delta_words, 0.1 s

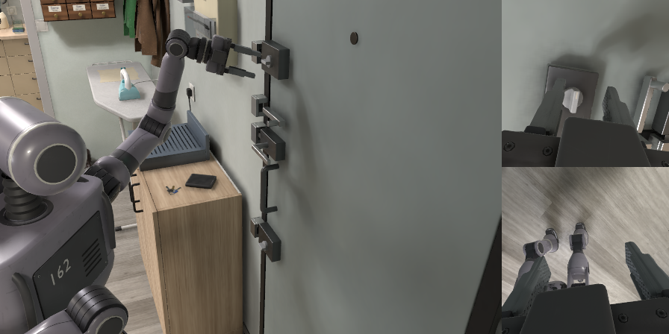R -197 655 438, 0 100 0, -25 0 -97, 94. L 9 330 1235, 96 27 2, -26 96 -11, 48. Camera 1752, 0 46 89, 100 -1 0

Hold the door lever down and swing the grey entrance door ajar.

R right 0 L left 3 up 2 near 10 tipnear 4 cw 6 tipleft 4
